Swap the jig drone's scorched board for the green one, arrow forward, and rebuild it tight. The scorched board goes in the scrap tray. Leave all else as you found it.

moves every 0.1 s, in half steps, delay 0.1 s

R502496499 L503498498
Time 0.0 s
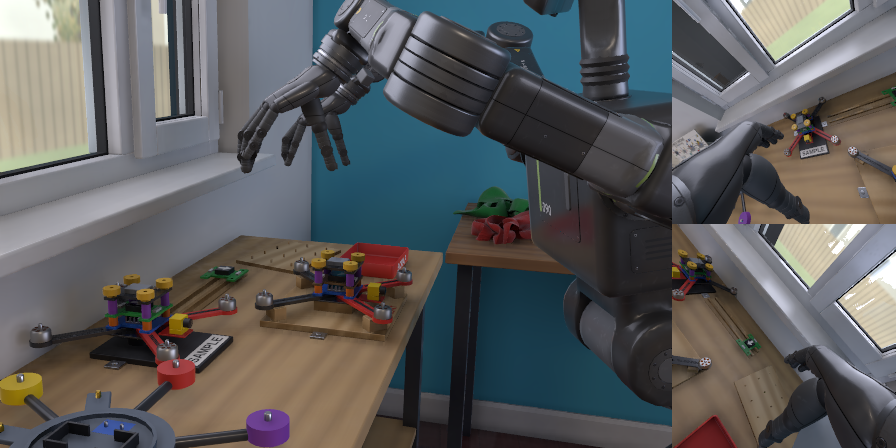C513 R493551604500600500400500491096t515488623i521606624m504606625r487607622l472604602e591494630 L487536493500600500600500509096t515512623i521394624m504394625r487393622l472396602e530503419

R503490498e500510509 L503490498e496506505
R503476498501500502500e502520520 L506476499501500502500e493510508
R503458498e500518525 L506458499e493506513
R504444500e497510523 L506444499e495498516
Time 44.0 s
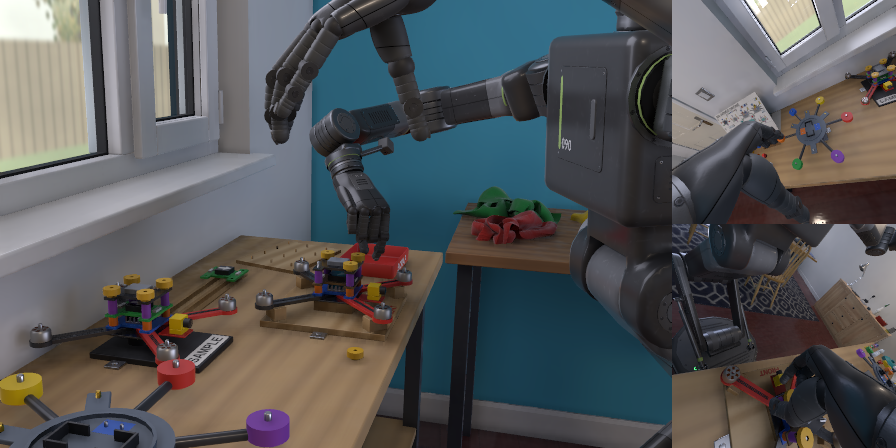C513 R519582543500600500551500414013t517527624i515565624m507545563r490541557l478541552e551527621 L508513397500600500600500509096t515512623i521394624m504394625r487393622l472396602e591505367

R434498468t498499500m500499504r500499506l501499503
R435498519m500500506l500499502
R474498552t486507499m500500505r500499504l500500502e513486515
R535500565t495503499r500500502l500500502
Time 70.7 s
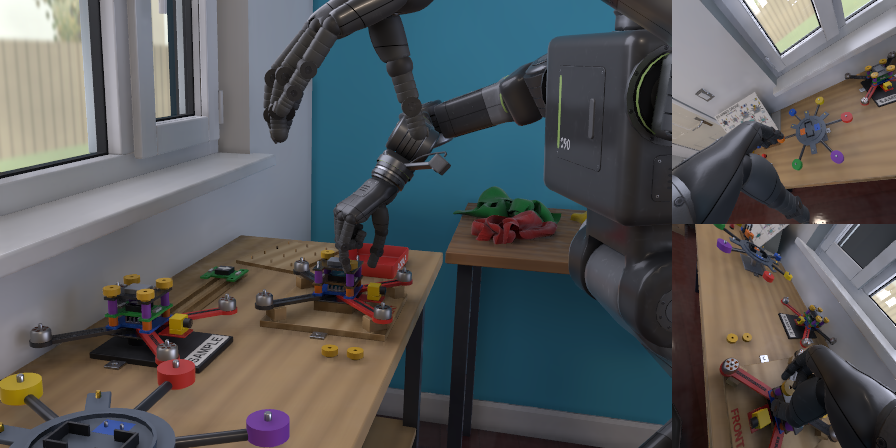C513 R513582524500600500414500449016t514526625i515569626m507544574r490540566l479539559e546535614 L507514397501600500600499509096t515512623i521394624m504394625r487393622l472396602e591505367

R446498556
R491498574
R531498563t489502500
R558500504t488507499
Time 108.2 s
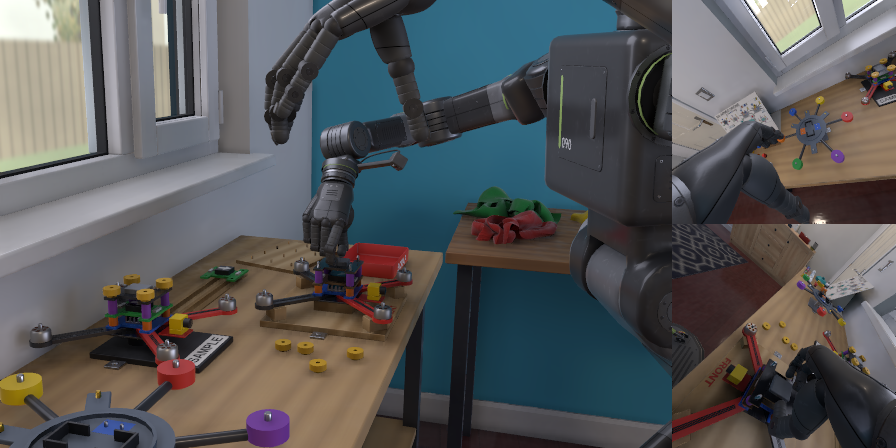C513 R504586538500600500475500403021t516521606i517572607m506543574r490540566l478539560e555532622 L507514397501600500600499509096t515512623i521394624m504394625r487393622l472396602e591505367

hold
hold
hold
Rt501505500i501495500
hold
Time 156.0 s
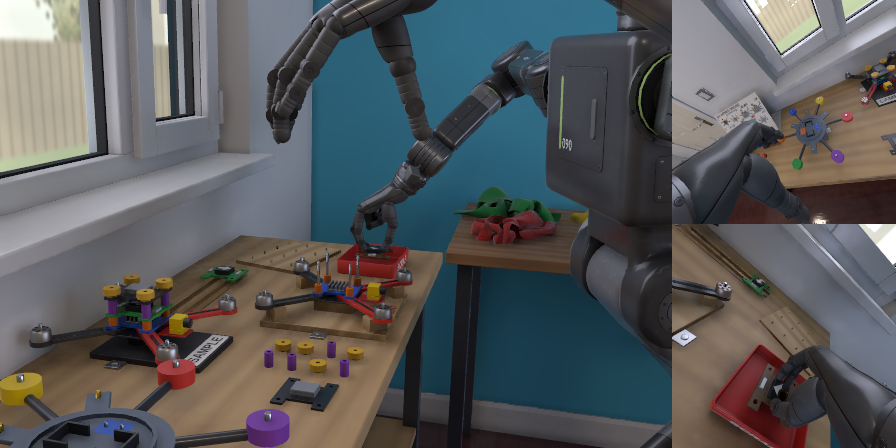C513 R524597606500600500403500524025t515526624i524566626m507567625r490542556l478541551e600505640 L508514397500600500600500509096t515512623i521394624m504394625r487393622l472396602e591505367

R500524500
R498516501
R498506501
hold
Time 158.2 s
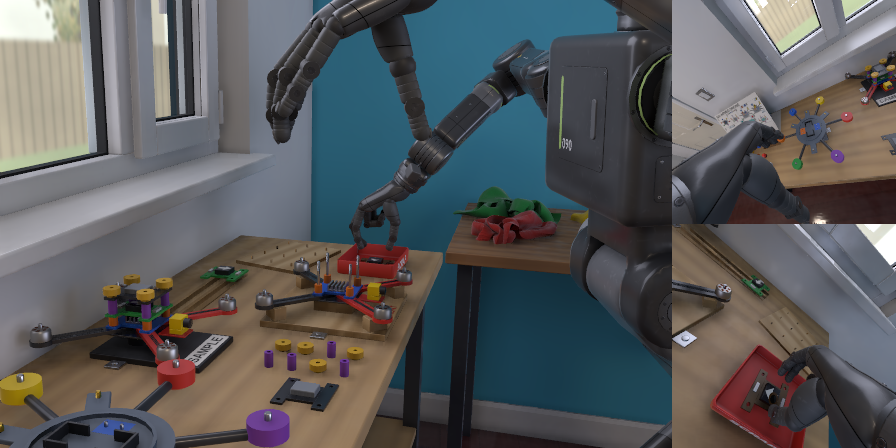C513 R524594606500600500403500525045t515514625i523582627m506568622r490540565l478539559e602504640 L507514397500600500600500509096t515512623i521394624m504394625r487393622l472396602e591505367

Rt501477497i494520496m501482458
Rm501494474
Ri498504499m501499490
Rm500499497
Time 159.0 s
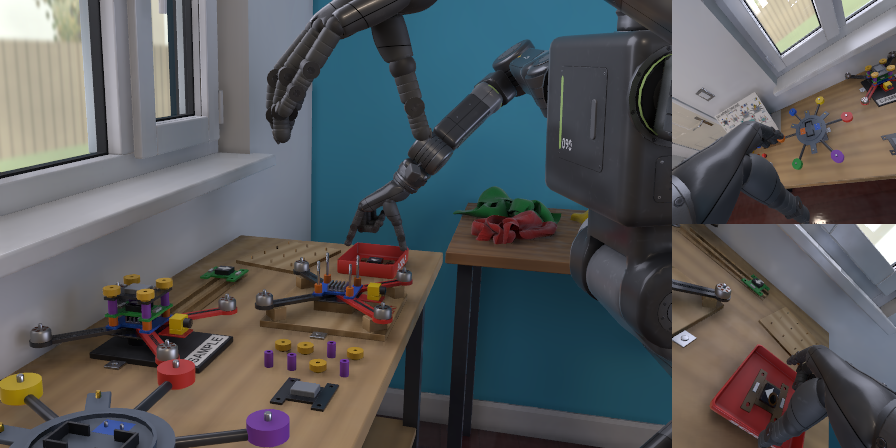C513 R523594606500600500403500525069t516490623i515605624m506543575r490540566l479539559e601504640 L508514397500600500600500509096t515512623i521394624m504394625r487393622l472396602e591505367

R439486477t500515499i500489501
R413494469t500513492i500487498
R391498461t500513484i499488492
R379498456t500510485i500487485
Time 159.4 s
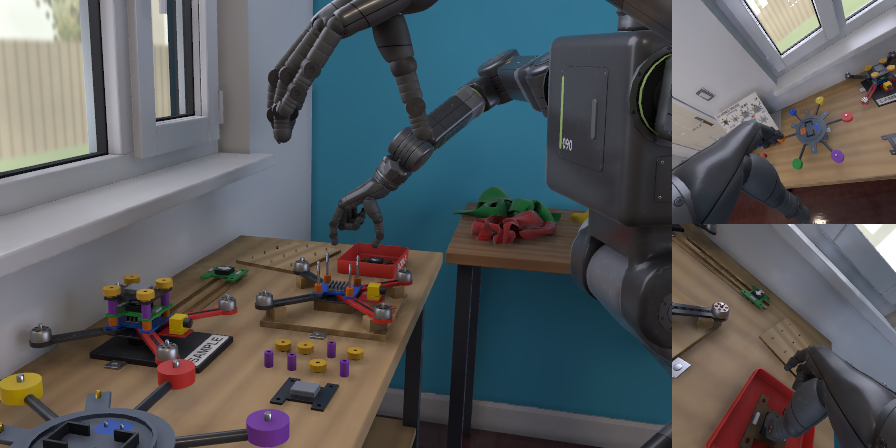C513 R508592600500600500403500524039t516511616i515587622m506543574r490540566l479539559e588511639 L508514397500600500600500509096t515512623i521394624m504394625r487393622l472396602e591505367

R376498455500502500500t501509490i501489485e387546470
R375498454i501491491e386538461
R375498454i500497497e388532453
R378500454
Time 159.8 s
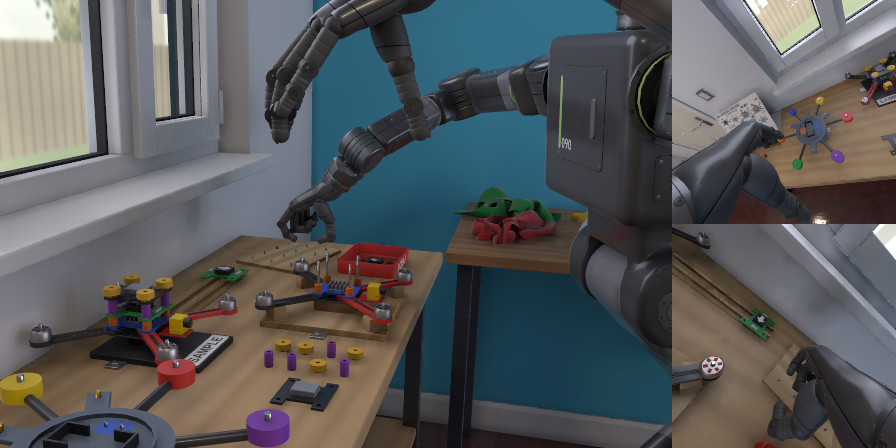C513 R483592591500600500403501525025t517519606i516575608m506543574r490540566l479539559e566519632 L507514397500600500600500509096t515512623i521394624m504394625r487393622l472396602e591505367

R379498456t500502500i501497499m500500499r500500499
R384496458t500501500i500498500m501500500r501500500
R400498462t500501500i501497500r500500499
R416500469501502502500t500505499i501495499m500500497r500500498l500500498
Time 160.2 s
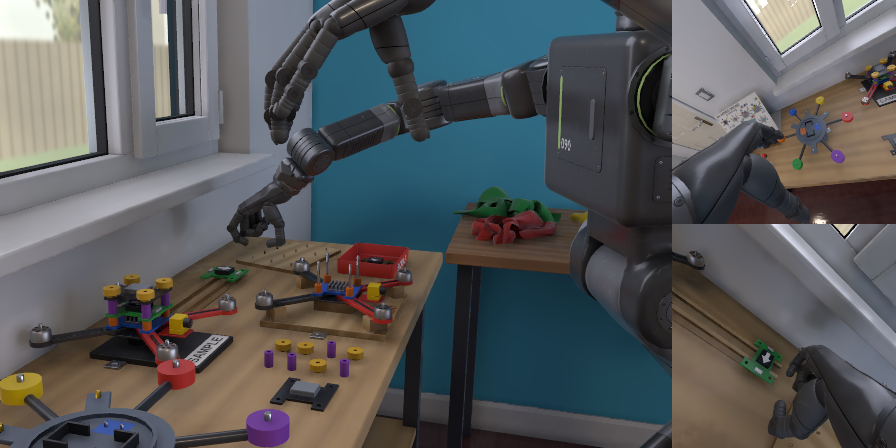C513 R460592582501600500403501525022t517521606i517573607m507543574r490540566l479539559e547525619 L507514397501600500600499509096t515512623i521394624m504394625r487393622l472396602e591505367

R437508478t500499500i500501500m499500500r500500501l500500501e452508451
R455516486r500500501l500500501
R477518492t500497501m500500502
R492516498
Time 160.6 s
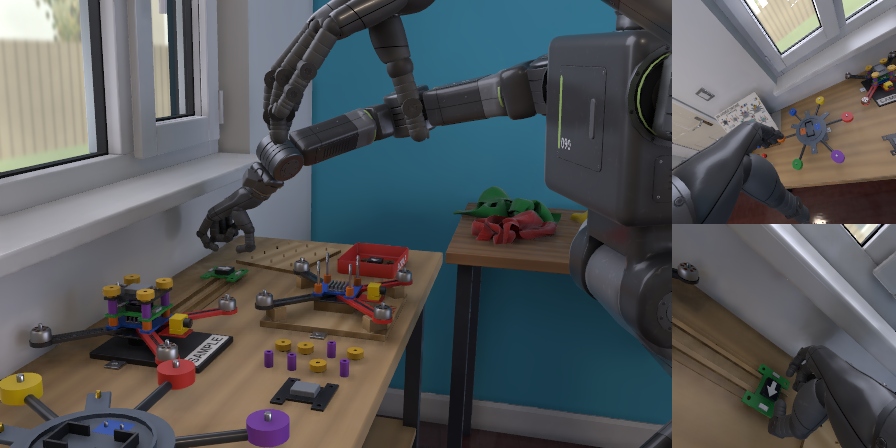C513 R450595579501600500403501526023t517520606i517573607m506543574r490540566l479539560e540527611 L507514397501600500600499509096t515512623i521394624m504394625r487393622l472396602e591505367

R501510502
hold
R503502501
hold
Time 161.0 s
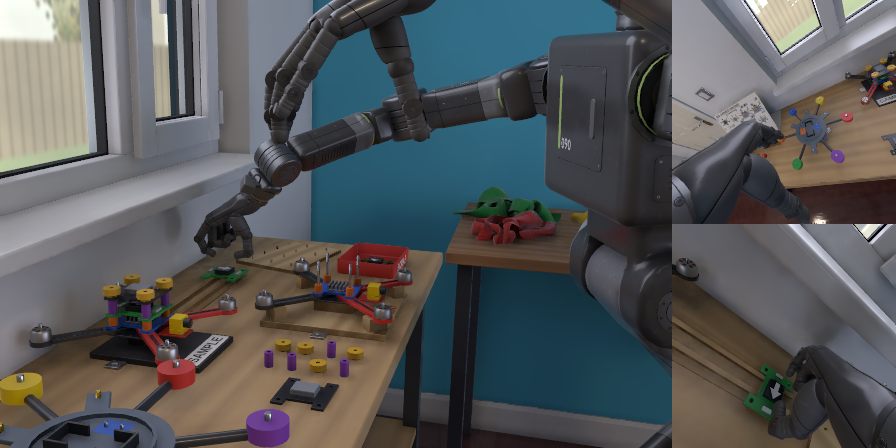C513 R449597579500600500403500526023t517520607i517574607m506543574r490540566l479539560e540527611 L507514397501600500600499509096t515512623i521394624m504394625r487393622l472396602e591505367

hold
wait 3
R504496502
hold
hold
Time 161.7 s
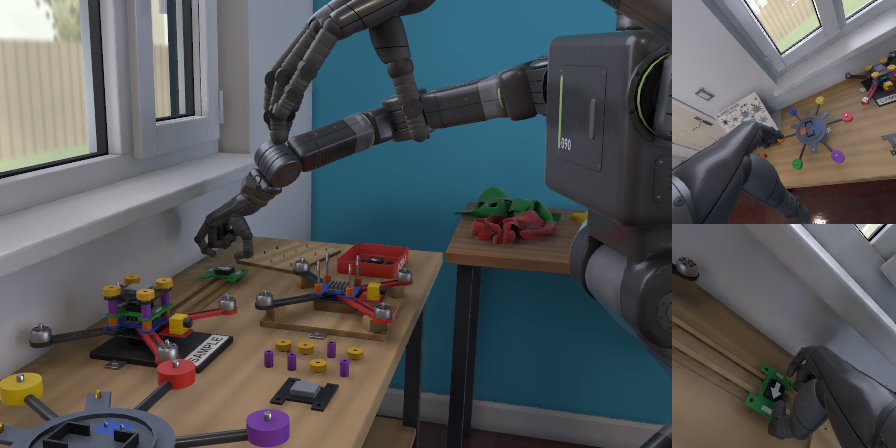C513 R450597579500600500403500526023t517520607i517574607m506543574r490540566l479539560e540527611 L507514397501600500600499509096t515512623i521394624m504394625r487393622l472396602e591505367

R503498501
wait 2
R501504502
R500512500
R498522501
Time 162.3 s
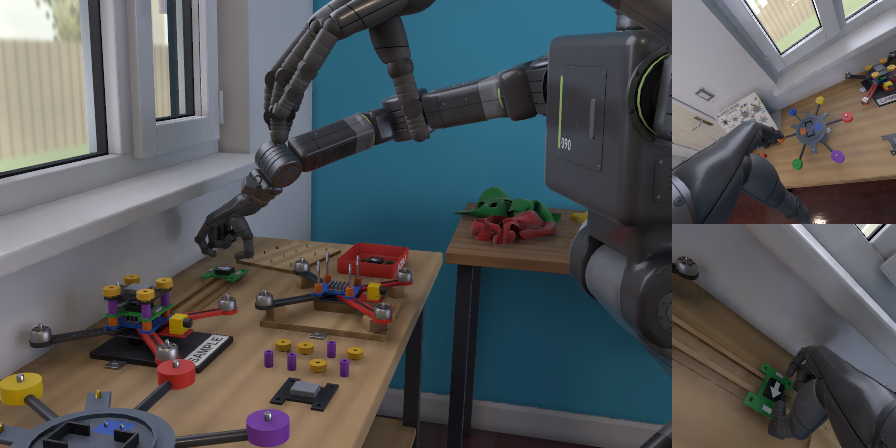C513 R450598579500600500403500526023t517520607i517574607m506543574r490540566l479539560e540528611 L507514397501600500600499509096t515512623i521394624m504394625r487393622l472396602e591505367

R498526501500498500500
R501524502
R503518501
R503508501
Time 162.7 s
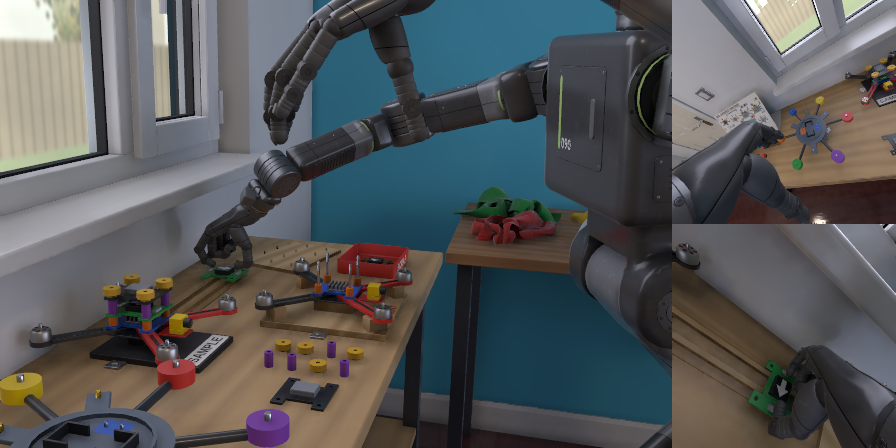C513 R449603579500600500403500525023t517520607i517574607m506543574r490540566l479539560e539530609 L507514397501600500600499509096t515512623i521394624m504394625r487393622l472396602e591505367

hold
hold
Rt500505500i500495501
Ri500495500
Ri501495500
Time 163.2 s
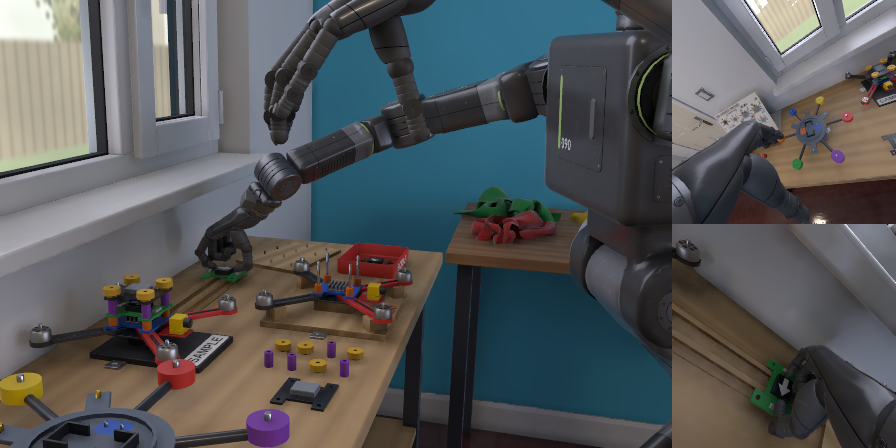C513 R449604579500600500403500525018t517523607i517570608m506543574r490540566l479539560e539531609 L507514397501600500600499509096t515512623i521394624m504394625r487393622l472396602e591505367

Rt501502500i501495500
Rt501502500i501495500
Rt500498499i500499499
Rt499502498i500497498m500500498r500500498l500500498
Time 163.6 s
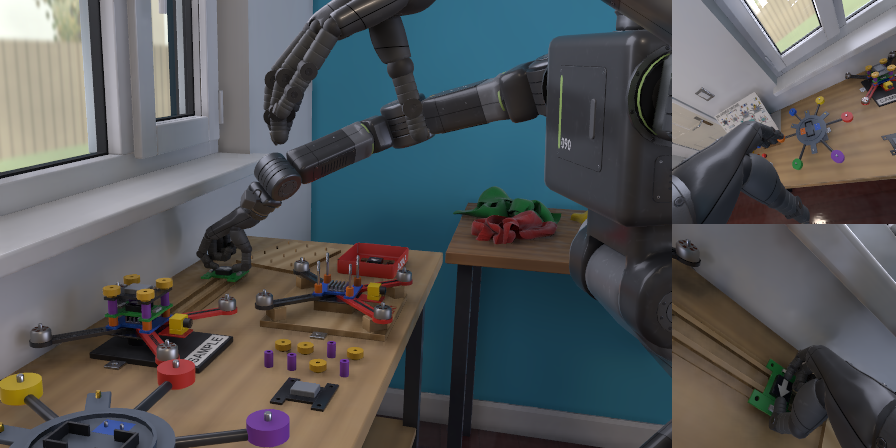C513 R449604579500600500403500525016t517524607i518566608m506543574r490540566l479539560e539530609 L507514397501600500600499509096t515512623i521394624m504394625r487393622l472396602e591505367

Rt500507497i501493496m500500497r500500497
Rt500509498i501493497m500500497r500500497l501500497
Rt501509498i502491497m500500497r500500497
Rt501509497m500500497r500500497l501501497
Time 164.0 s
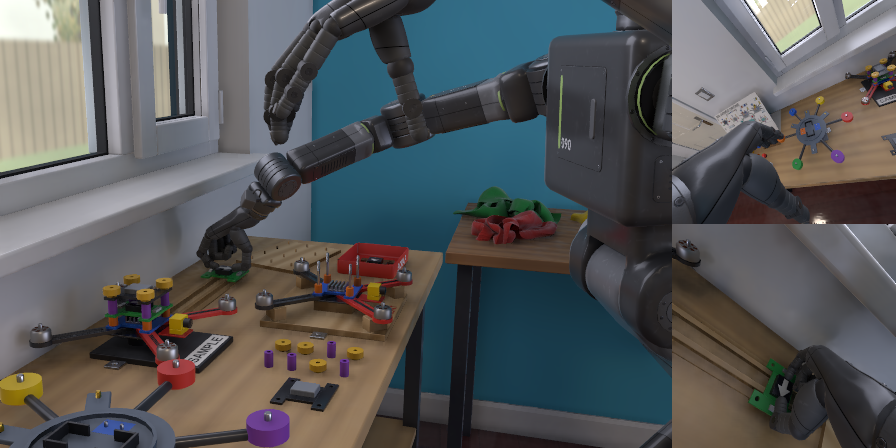C513 R449603579500600500403500525014t517526606i518566607m506543571r490540562l479539557e539530609 L507514397501600500600499509096t515512623i521394624m504394625r487393622l472396602e591505367

Rm500500497r500500497
Ri501490496m500500497r500500497l500500498
Rm500500497r500501497l500500498
hold
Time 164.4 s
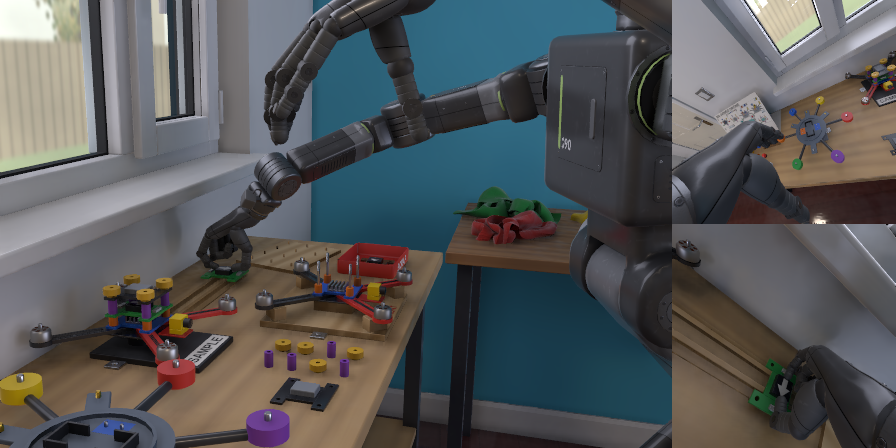C513 R449603579500600500403500525014t517526606i518567608m506543567r490540559l479540554e539530609 L507514397501600500600499509096t515512623i521394624m504394625r487393622l472396602e591505367

R501490502m500500497r500501498l500501498
R501470502
R505440497
R515414489m500501499r499501499l500501499
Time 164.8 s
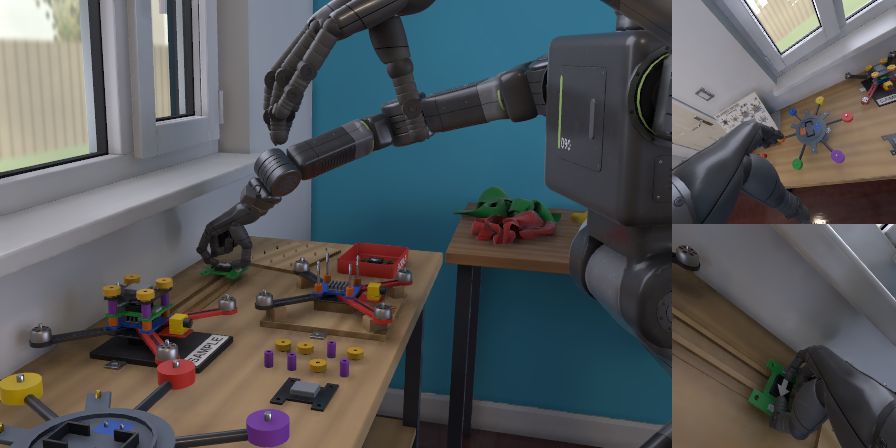C513 R449600579500600500403500525014t517526607i517566608m506543564r490541557l478541552e540530610 L507514397501600500600499509096t515512623i521394624m504394625r487393622l472396602e591505367

R536404475e514456529
R561410458
R584430441
R599452428
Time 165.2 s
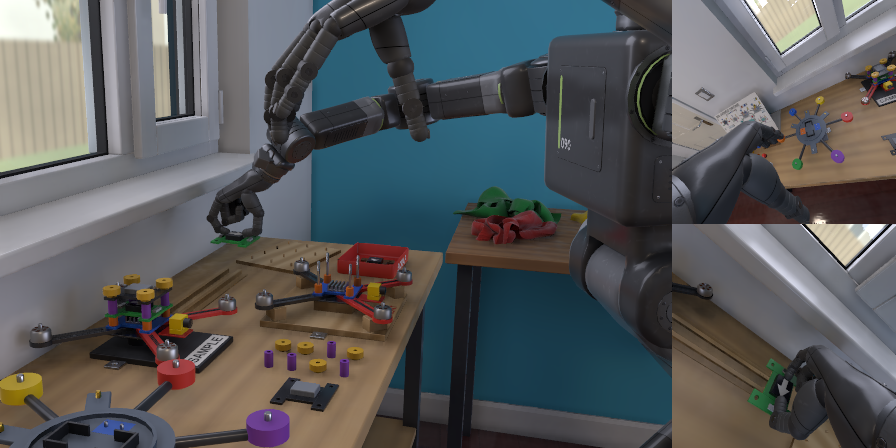C513 R460581571500600500403500525014t517526607i517566608m506544563r490542556l478542551e544521617 L507514397501600500600499509096t515512623i521394624m504394625r487393622l472396602e591505367

R609468420
R615476419e505496504
R614480417e495498496
R612480418e485502486
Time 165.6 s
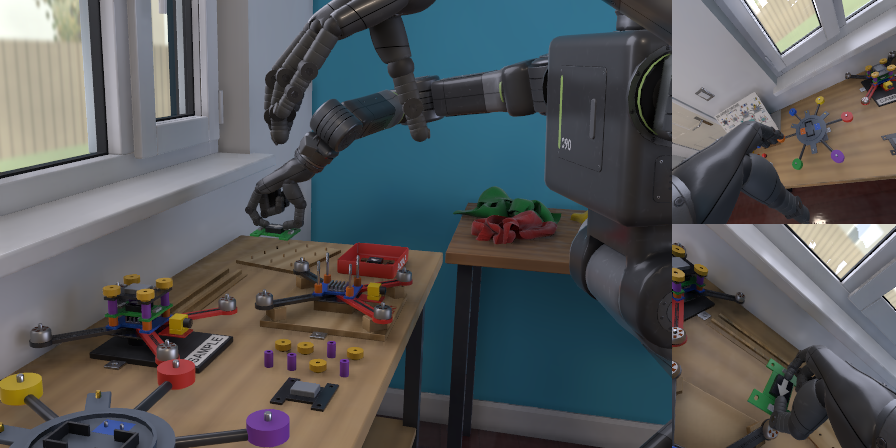C513 R482576555499600500403499525014t517526607i517566608m506544563r490542556l478542551e545520618 L507514397501600500600499509096t515512623i521394624m504394625r487393622l472396602e591505367

R604488423e476506477
R595494432
R579506444
R559520458
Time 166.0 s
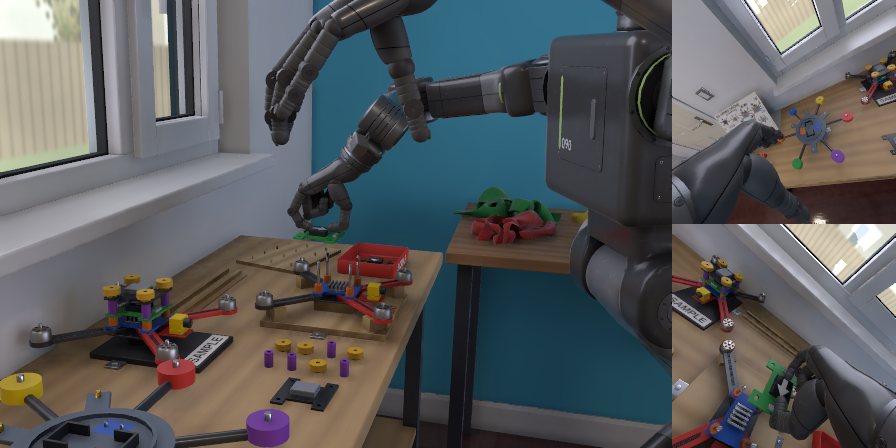C513 R499574543499600500403499525014t517526607i517566608m506544563r490542556l478542551e542521615 L507514397501600500600499509096t515512623i521394624m504394625r487393622l472396602e591505367

R538528474
R518524487
R507518496
R500510500
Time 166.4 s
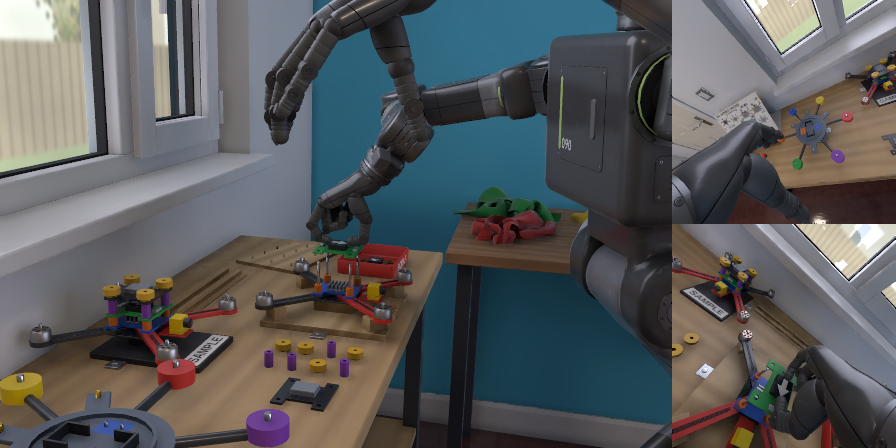C513 R505579538500600500403500525014t517526607i517566608m506544563r490542556l478542551e539526610 L507514397501600500600499509096t515512623i521394624m504394625r487393622l472396602e591505367

R501504502
R501500502
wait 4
R499500503
hold
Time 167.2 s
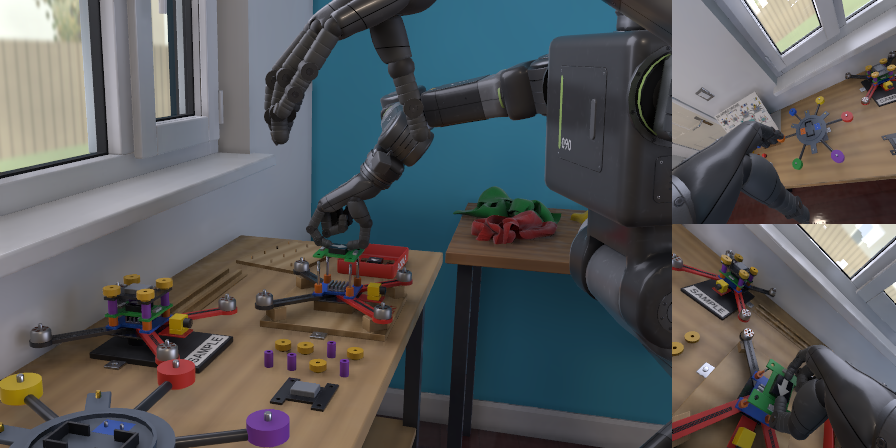C513 R505580538500600500403500525014t517526607i517566608m506544563r490542556l478542551e539526610 L507514397501600500600499509096t515512623i521394624m504394625r487393622l472396602e591505367

hold
hold
Rt499508497i502489495r500501499
R501500502500498500500
R502500503500494500500
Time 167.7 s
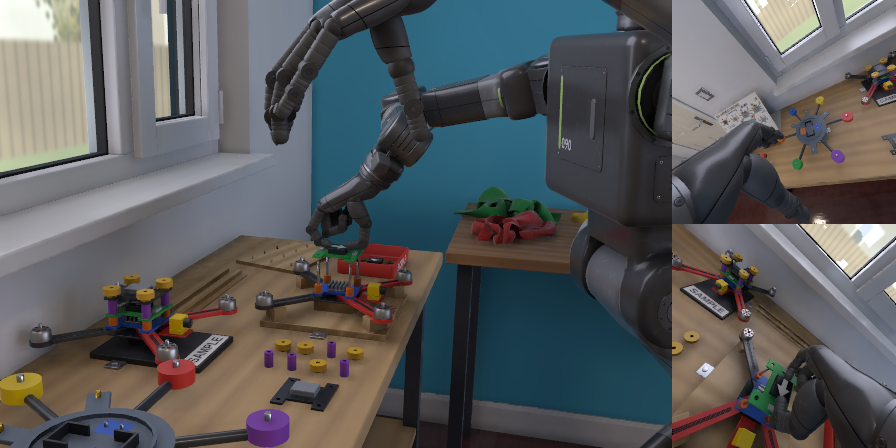C513 R505580538500600500403500525014t517526607i517566608m506544563r490543556l478542551e539526610 L507514397501600500600499509096t515512623i521394624m504394625r487393622l472396602e591505367

R502504503
R501508502
R501510502
R501510502
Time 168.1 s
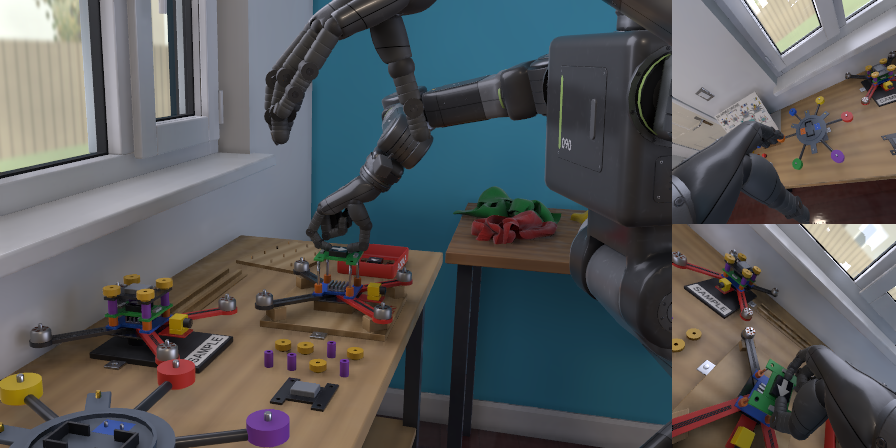C513 R505582538500600500403500523014t517526607i518566608m506544563r490543556l478542551e540527611 L507514397501600500600499509096t515512623i521394624m504394625r487393622l472396602e591505367

R501510502
R501514502
R501498502
hold
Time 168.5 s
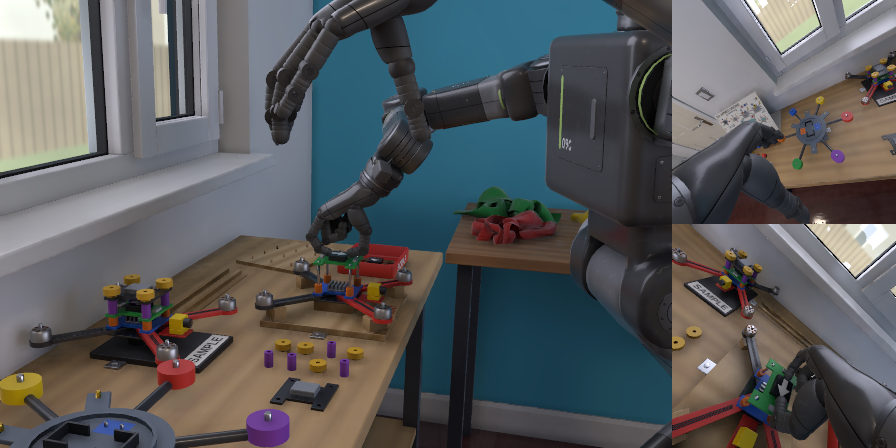C513 R505584538500600500403500523014t517526607i518566608m506544563r490543556l478542551e540528611 L507514397501600500600499509096t515512623i521394624m504394625r487393622l472396602e591505367

hold
hold
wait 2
R499498503499500498500
R499496503499502498500
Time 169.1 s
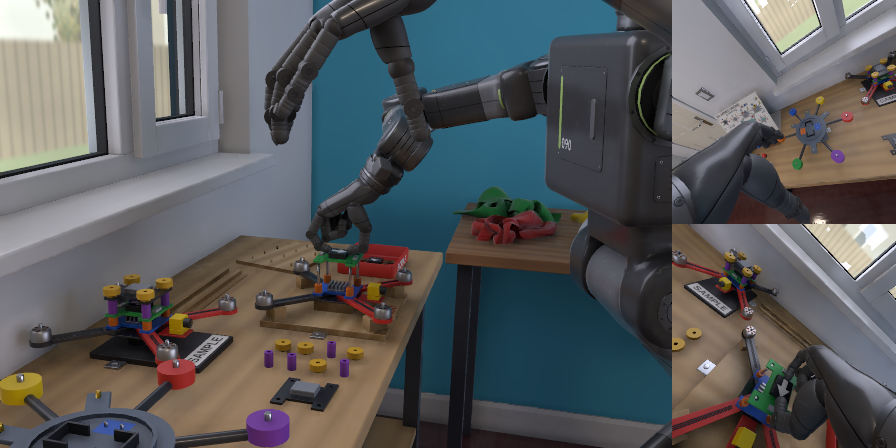C513 R505582538500600500403500523014t517526607i518566608m506544563r490543556l478542551e540527611 L507514397501600500600499509096t515512623i521394624m504394625r487393622l472396602e591505367

R498498504501504497500
R499500503
R499504503
R501506502
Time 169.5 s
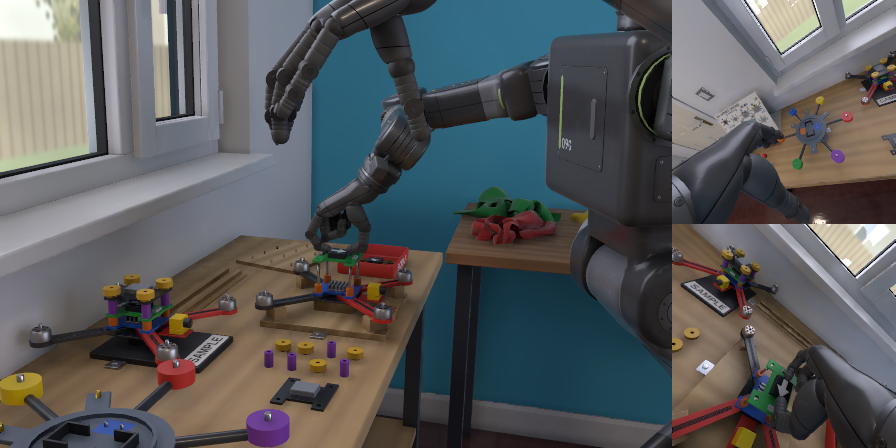C513 R505582539502600501403502525014t517526607i518566608m506544563r490543556l478542551e540527611 L507514397501600500600499509096t515512623i521394624m504394625r487393622l472396602e591505367

R501510502
R501512502
R499512503
R501510502
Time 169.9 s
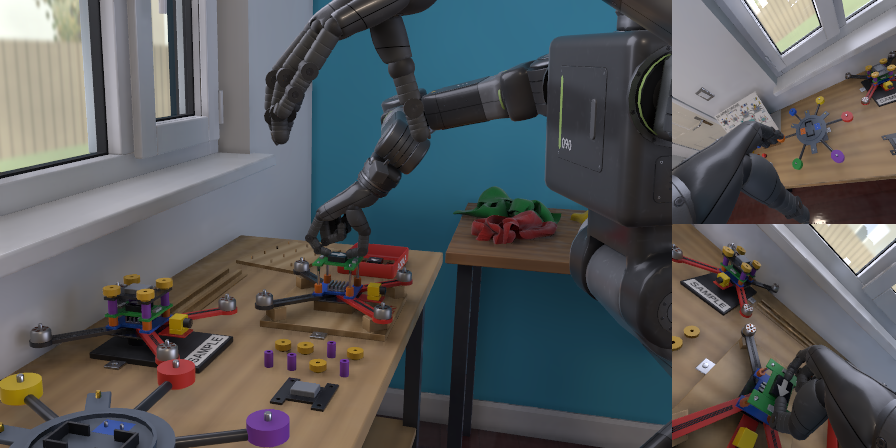C513 R505584539502600501403502525014t517526607i518566608m506544563r490543556l478542551e540528611 L507514397501600500600499509096t515512623i521394624m504394625r487393622l472396602e591505367

R501510502
R501512502
R499512503
R501498502
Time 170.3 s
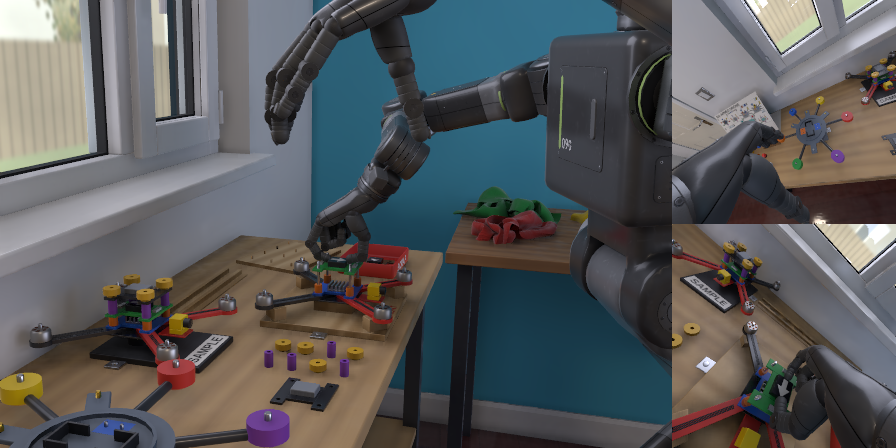C513 R505586538502600500403502524014t517526607i518566608m506544563r490543556l478542551e540529610 L507514397501600500600499509096t515512623i521394624m504394625r487393622l472396602e591505367

hold
hold
hold
hold
hold
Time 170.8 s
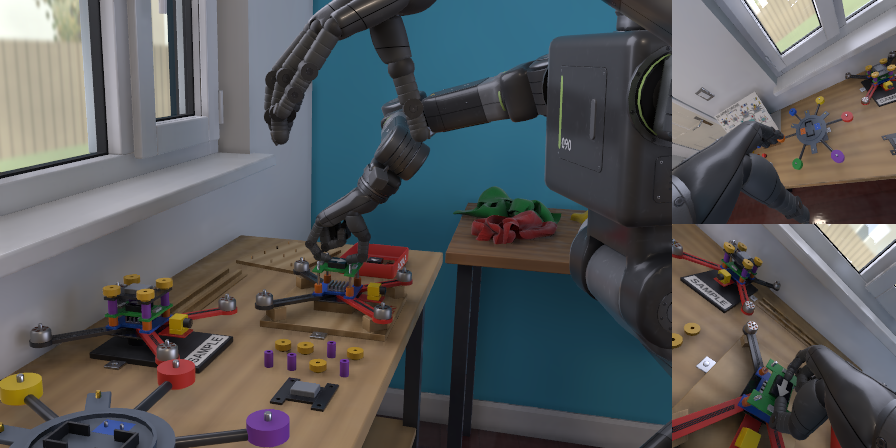C513 R505586538502600501403502524014t517526607i518566608m506544563r490543556l478542551e540530610 L507514397501600500600499509096t515512623i521394624m504394625r487393622l472396602e591505367

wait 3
R500502500
R501508502
R501510502
R501510502498500501500
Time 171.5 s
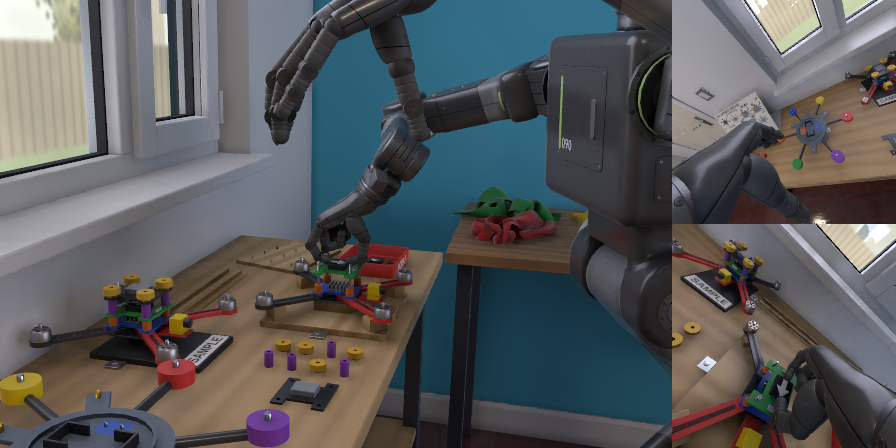C513 R505588538502600501403502524014t517526607i518566608m506544563r490543556l478542551e540530610 L507514397501600500600499509096t515512623i521394624m504394625r487393622l472396602e591505367

R501510502
R501512502
R499512503
R500510500
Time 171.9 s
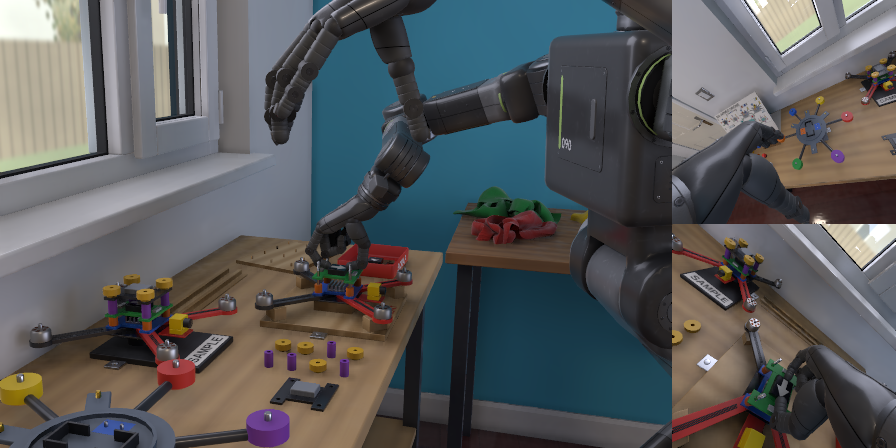C513 R505590538502600500403502524014t517526607i518566608m506544563r490543556l478542551e541532610 L507514397501600500600499509096t515512623i521394624m504394625r487393622l472396602e591505367

R501510502
R501510502
hold
hold
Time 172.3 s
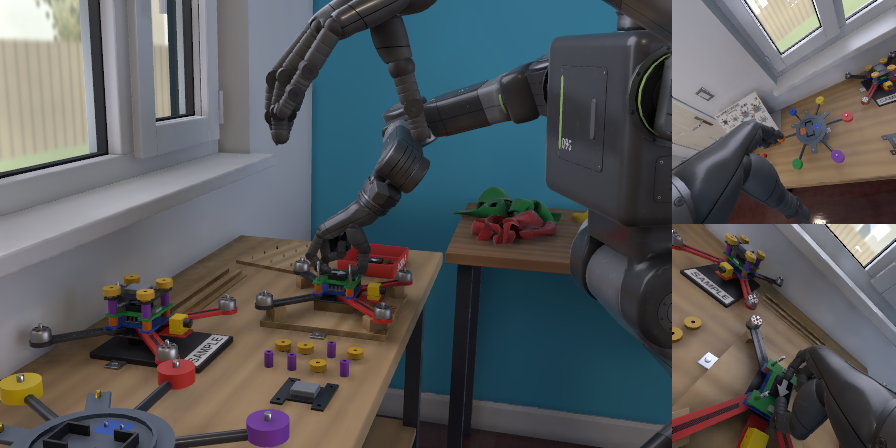C513 R505592538502600500403501525014t517526607i518566608m506544563r490543555l478542551e541532610 L507514397501600500600499509096t515512623i521394624m504394625r487393622l472396602e591505367

R498500501
hold
hold
hold
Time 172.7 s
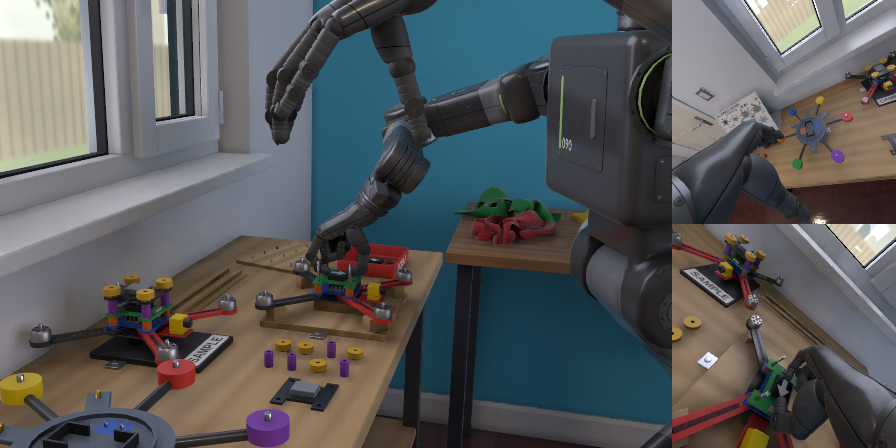C513 R505592538501600500403501525014t517526607i518566608m506544563r490543555l478542551e541533610 L507514397500600500600499509096t515512623i521394624m504394625r487393622l472396602e591505367

hold
R500500500500496500500t500507497i501492497
Rt500502499i500497499
Rt500499500i500501500
R498498501500500500500t500498500
R498482501500502500500t499497500i500502500
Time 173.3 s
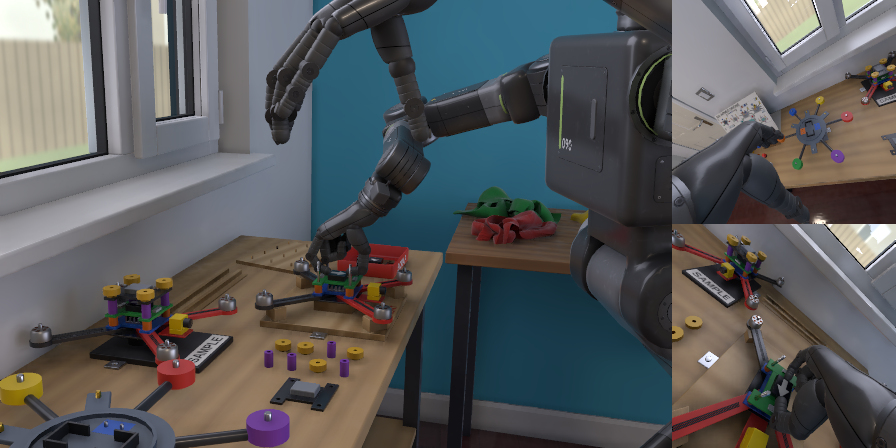C513 R505592538501600500403501524015t517525607i517567608m506544563r490543555l478542551e541533610 L507514397500600500600499509096t515512623i521394624m504394625r487393622l472396602e591505367

R499462503499502503500t500497500i500502500
R501440502t499495500i499506500m500500502r500499501l500499501
R503432501i499507499m500499506r500499502e491464505
R501440502m500500506r500498506l501498505
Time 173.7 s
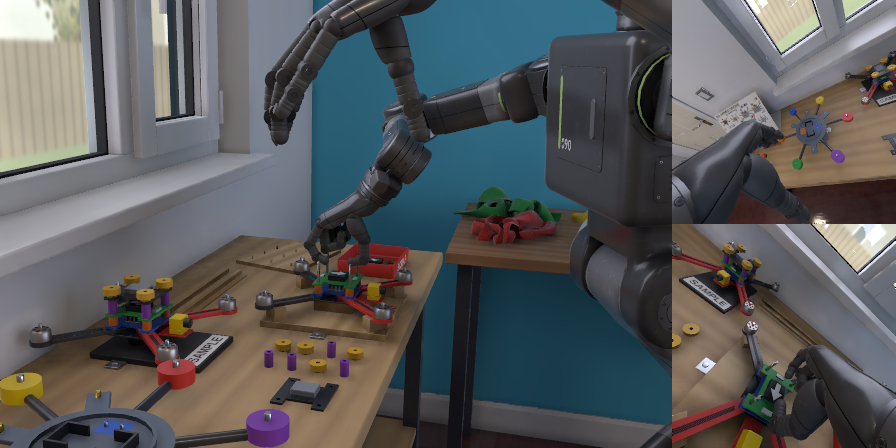C513 R505584538500600500403500525023t516520607i517572608m506544564r490542556l478541551e540528611 L507514397501600500600499509096t515512623i521394624m504394625r487393622l472396602e591505367

R501460502m500500506r500499505l501499503
R501480502t501500499m500500505l501499505
Rm500500504r500500502l500499504
Rr500500502
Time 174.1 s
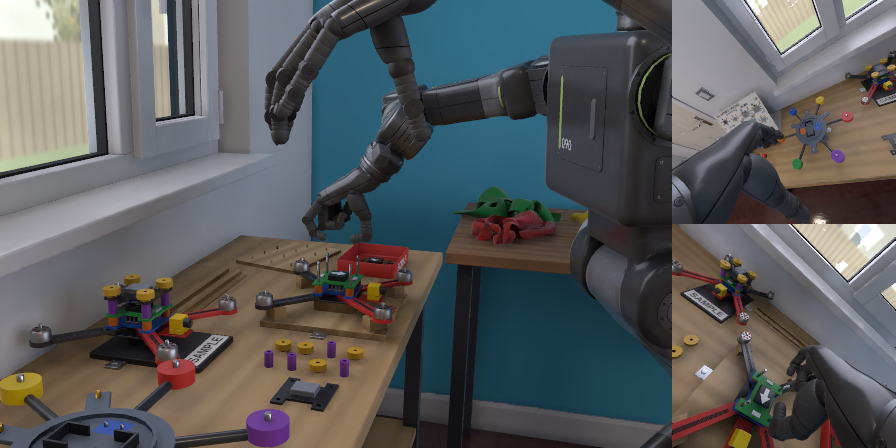C513 R505577538500600500403500525026t516519607i516575607m506544572r490541561l479540556e539526611 L507514397501600500600499509096t515512623i521394624m504394625r487393622l472396602e591505367

Rr500500502
Rm500500501r500500502l501500501
Rt500499501i500501502
Rt501495509i500507511m499500512
Rt501486516i502518517m499512534r500500501
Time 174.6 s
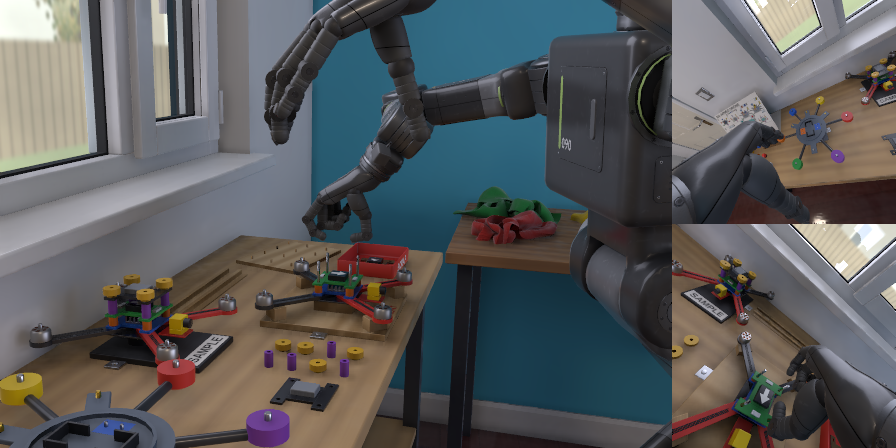C513 R505577538500600500403500524026t517519606i516576608m506544574r490541564l479539559e539526611 L507514397501600500600499509096t515512623i521394624m504394625r487393622l472396602e591505367

Rt500476515i504525512m499542546
Rt499477507i507520504m501555534r500500501
Rt498484501i503509500m501543514
Rt498493499i503503500m501525502
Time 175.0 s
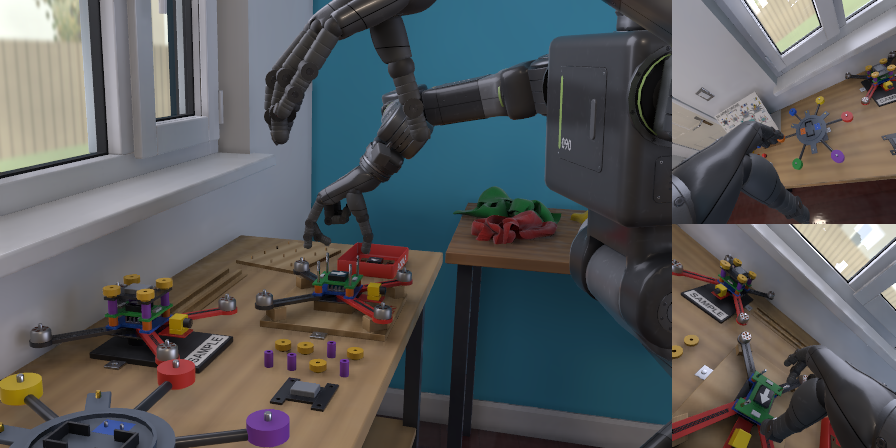C513 R505577538500600500403500524090t517493624i522605624m505590625r490541565l479539559e539526611 L507514397501600500600499509096t515512623i521394624m504394625r487393622l472396602e591505367

hold
hold
R497488495500490500500t500505501i501499500m500499500
R493480483500480500500t500510501i500494501m500492500
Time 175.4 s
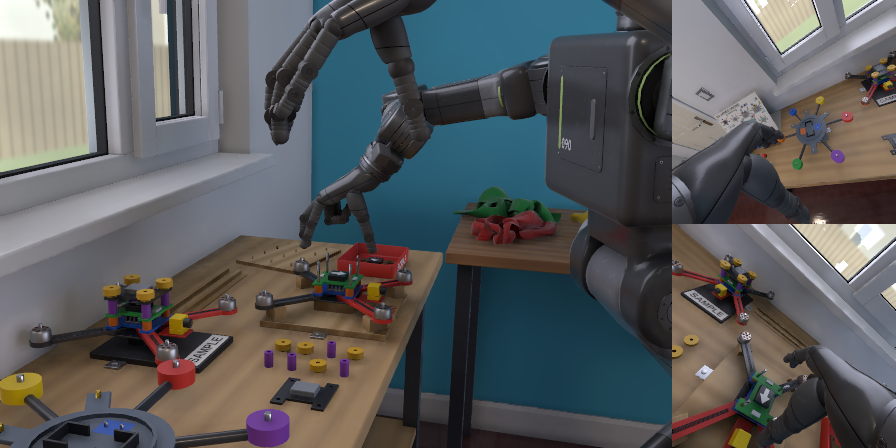C513 R505577538500600500403500524096t515489623i523606624m506606625r490541565l479539559e539525611 L507514397501600500600499509096t515512623i521394624m504394625r487393622l472396602e591505367

R483482461500468500500t500515501i500489501m500488500
R474490439500456500500t500513500i500486501m500488500
R466498420500444500500t500512500i500488500m500488500
R461502412498438501500t500512500i500489500m500488500e471492466
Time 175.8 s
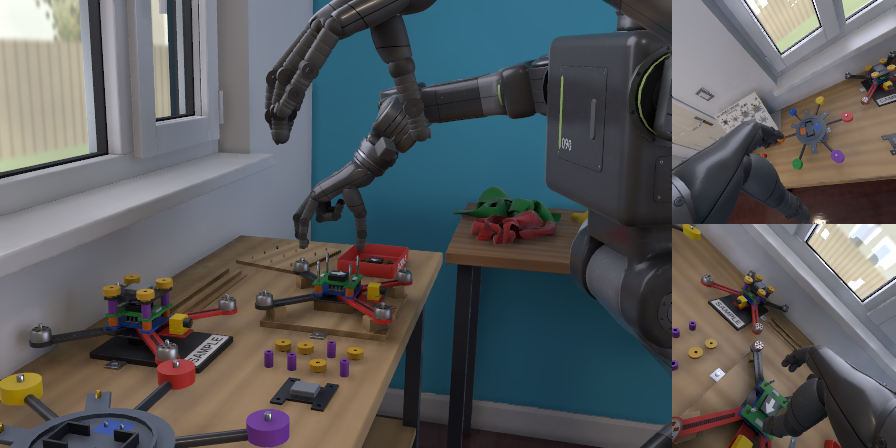C513 R501574529500600500400500499072t515505624i523592626m506592625r490541565l479539559e536524607 L507514397501600500600499509096t515512623i521394624m504394625r487393622l472396602e591505367

R459508408498436501500t500515500i500489500m500488500
R460512405498434501500t500512500i500489500m500488500
R461516407498434501500t500510500i500488500m500488500
R459518408498434501500t500503500i500488500m500489500
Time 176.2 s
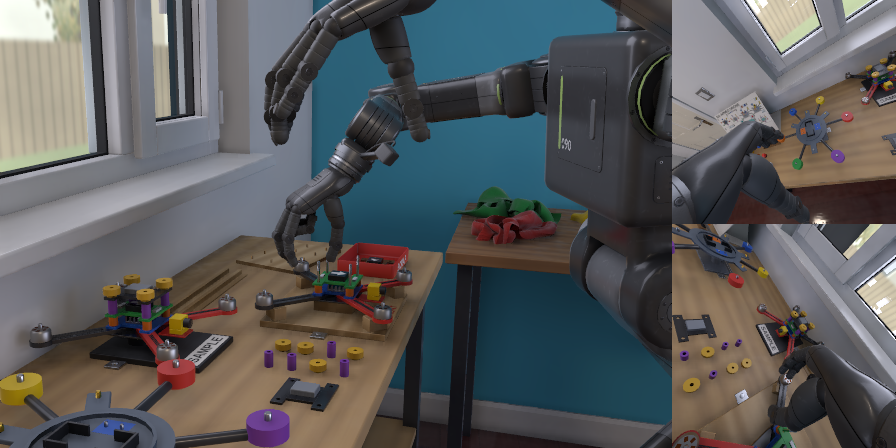C513 R494576513501600500408501462044t515520625i523579626m506578625r490541565l479539559e531523601 L507514397501600500600499509096t515512623i521394624m504394625r487393622l472396602e591505367

R459518408498434501500t500503499i500498499m500498499
R462522409498434501500t499500500i500498500m500499500
R466530420498438501500t500501500i500498500m500499500
R472542433498444501500t501507498i500493499m500495499r500500499l500501499e478512429
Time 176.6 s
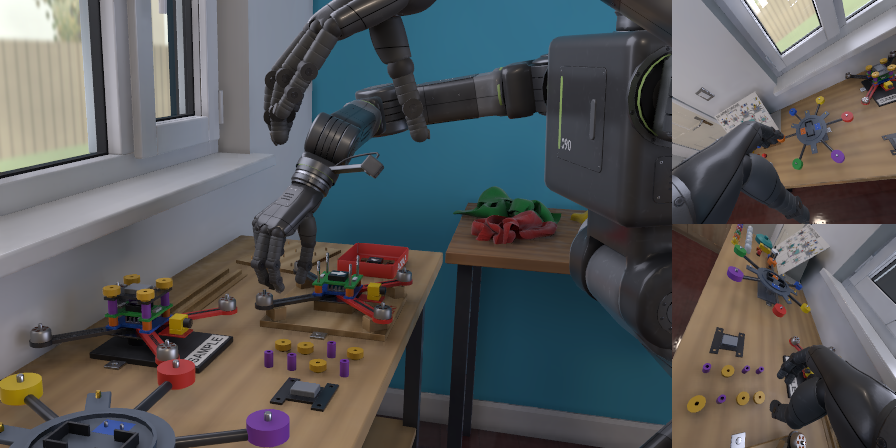C513 R486580494500600500434501425031t515524624i523571625m506571625r490541565l479539559e524524587 L507514396501600500600499509096t515512623i521394624m504394625r487393622l472396602e591505367

R480548452498452501500t500501500i500499500m501500500r500500501l500501500
R487550468498458501500t500505499i500498499m500498499r500499500
R494544485498468501500t500498501i500501501m500500501r500500501l500500501
R500534496498476501500t500502500i500499500m500498500
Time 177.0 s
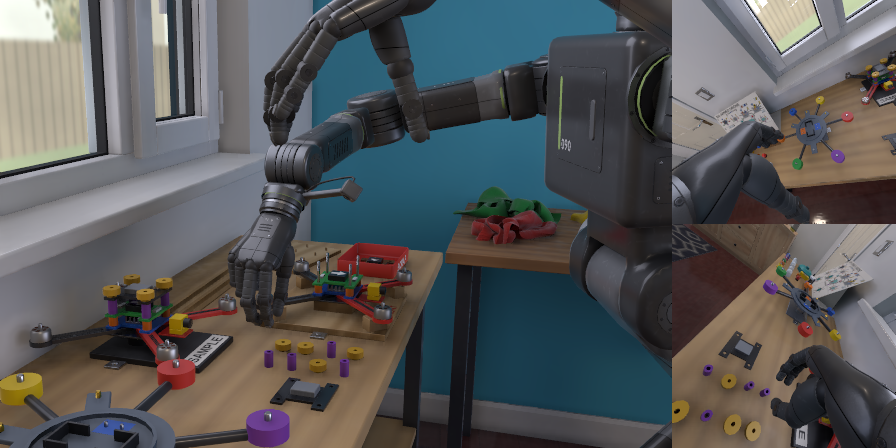C513 R481589483500600500464500407025t515527624i523567625m506568625r490540566l479540559e521528575 L507514396501600500600499509096t515512623i521394624m504394625r487393622l472396602e591505367

R502522499498486501500t501508498i500495499m500496499r500500498l500500498
R503514501t500499500i500501500m500500501r499500500l500499500
R501506502500498500500m500502501r500500501
Ri500503501r500500501
